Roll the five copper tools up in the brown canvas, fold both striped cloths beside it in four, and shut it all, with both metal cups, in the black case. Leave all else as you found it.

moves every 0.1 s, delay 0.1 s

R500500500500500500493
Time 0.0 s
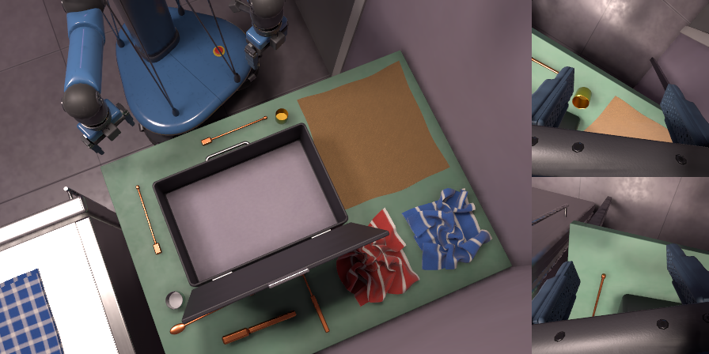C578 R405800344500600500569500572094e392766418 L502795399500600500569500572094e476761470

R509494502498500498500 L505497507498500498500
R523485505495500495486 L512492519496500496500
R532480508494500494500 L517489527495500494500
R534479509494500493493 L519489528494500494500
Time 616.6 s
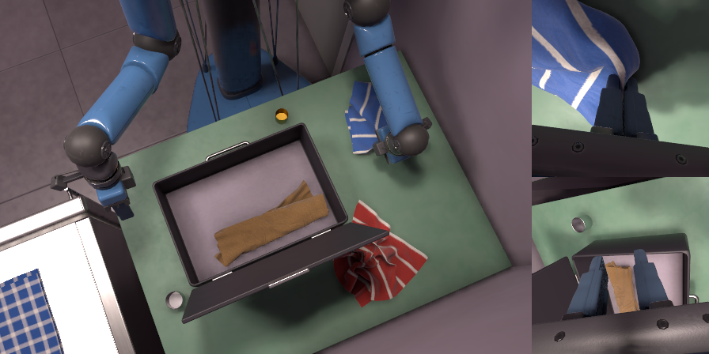C578 R425764291504595468463531588031e443742379 L580829345491597522538524410006e556738398

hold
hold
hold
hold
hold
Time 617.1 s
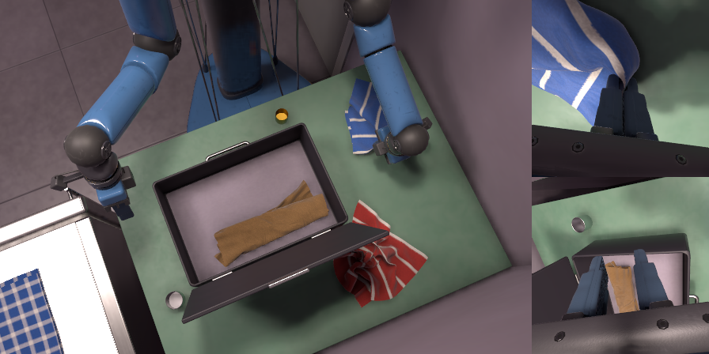C578 R425764291504595468463531588031e443742379 L580829345491597523537524411006e556738398

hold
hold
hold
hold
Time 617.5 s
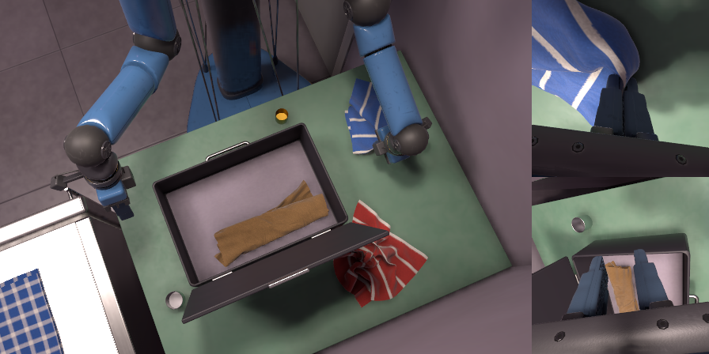C578 R425764291504595468463531588031e443742379 L580829345491597523537524411006e556738398

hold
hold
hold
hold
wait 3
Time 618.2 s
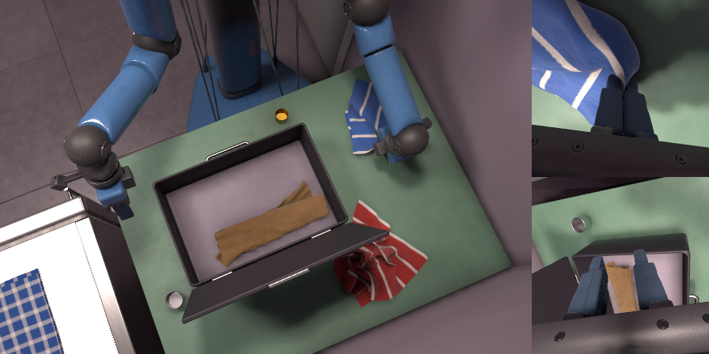C578 R425764291504595468463531588031e443742379 L580829345491597522537524410006e556738398

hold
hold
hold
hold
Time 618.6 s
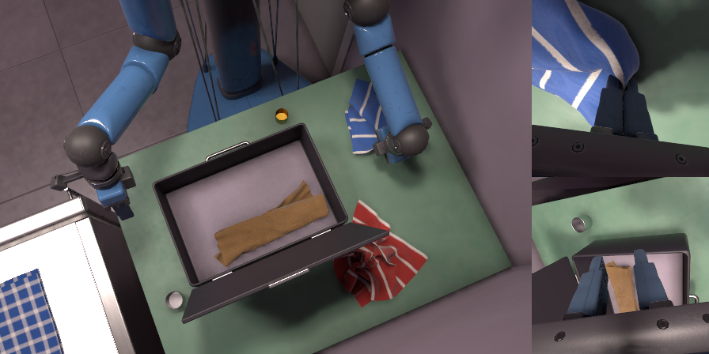C578 R425764291504595468463531588031e443742379 L580829345491597523538524411006e556738398

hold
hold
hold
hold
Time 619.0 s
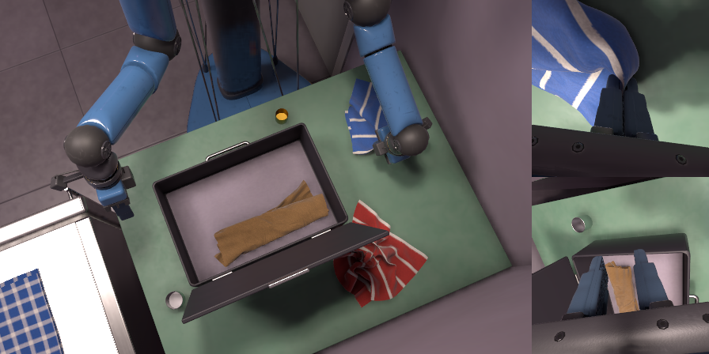C578 R425764291504595468463531588031e443742379 L580829345491597523538524411006e556738398

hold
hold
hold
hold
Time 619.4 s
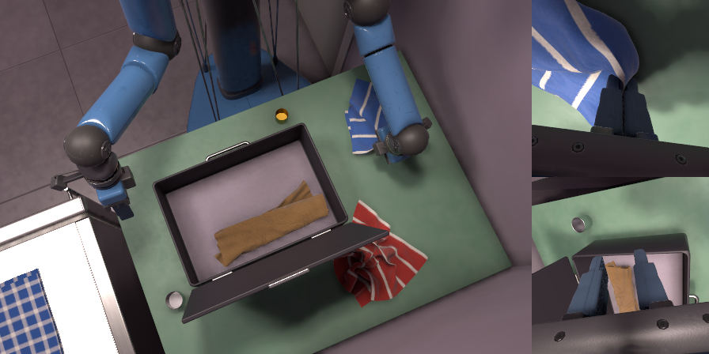C578 R425764291504595468463531588031e443742379 L580829345491597523538524411006e556738398

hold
R518501506501500500500 L500500500500500500506
R535503512 L500499500500500500490
R541503514501500501500
R542503514502500500503 L501500500499500500510
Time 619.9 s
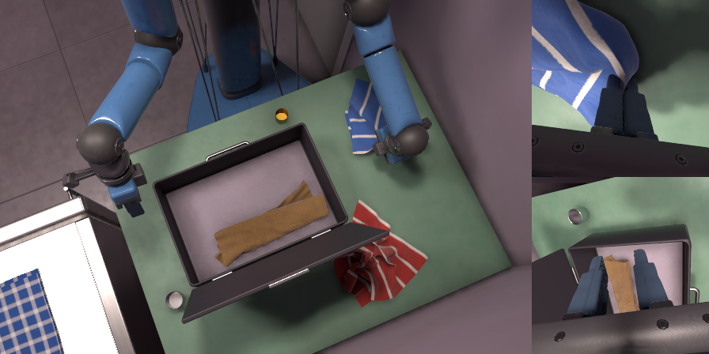C578 R435765294504595469463530588031e445742385 L580829345491597523538524411006e556738398

R541503514502500500500 L501500500499500500503
R540503513502500500500 L500499499500500500505
R541504513
R541504513501500499500 L500499499500500500508
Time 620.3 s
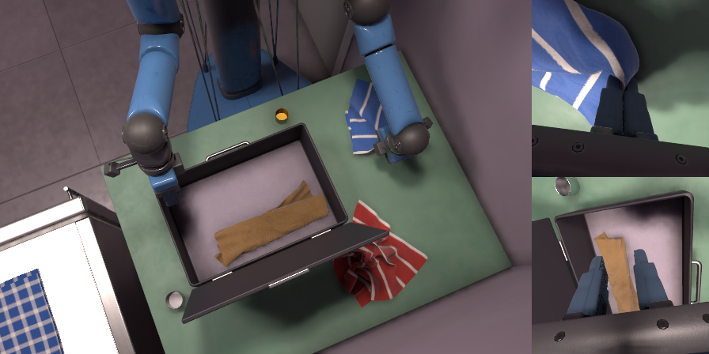C578 R453766300503596472463527589034e444742390 L580829345491597522538524410013e556738398

R540504513502500500500
R541503513502500500500 L500499500499500500503
R541503513502500499500
R541503513 L500499500500500500503
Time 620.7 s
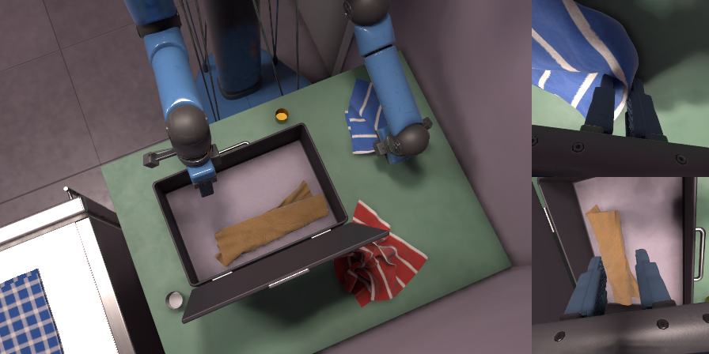C578 R472768306502596474463525589034e443742389 L580828344491597521538523410017e556738399

R541503513502499500503 L500499499500500500500
R541504513 L500500499499500500503
R541504513502500499500 L501500499
R541503513502500499504
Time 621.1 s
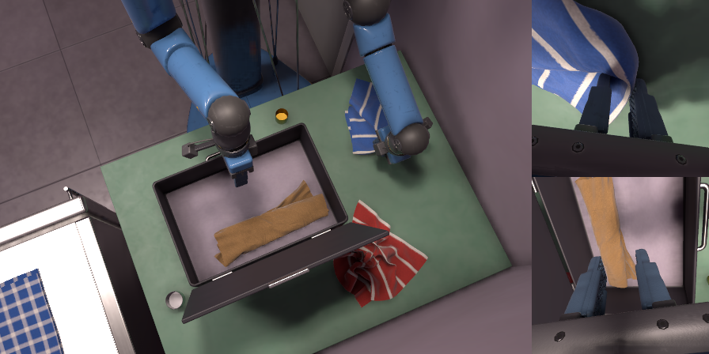C578 R490770312502597476462523590034e445742384 L580828344491597521538522410023e556738399

R541503513502500500500 L500499500
R541503513502500500500 L500499500500500500505
R541503513502500499500
R541503513502500499500 L500499499499500500503
